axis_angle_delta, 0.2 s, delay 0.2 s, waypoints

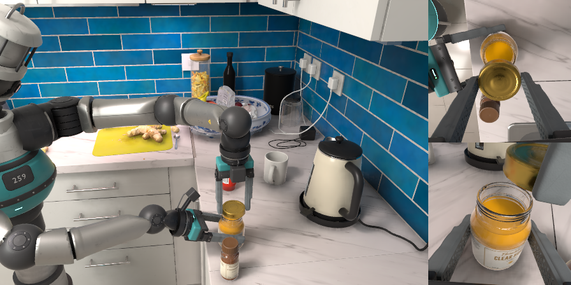R 495 331 952, 51 76 -40, 84 -55 3, 70. L 507 307 1049, 1 1 -100, 66 75 1, 58. Camera 874 -239 1562, -55 70 -45, 79 62 0

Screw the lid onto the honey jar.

right position: 0.0 0.0 0.0; rotation: 0.06 0.72 -0.69 0.8; gripper: 6.0
left position: -0.7 0.9 -0.5; rotation: -0.54 -0.21 -0.82 0.5; gripper: 4.8
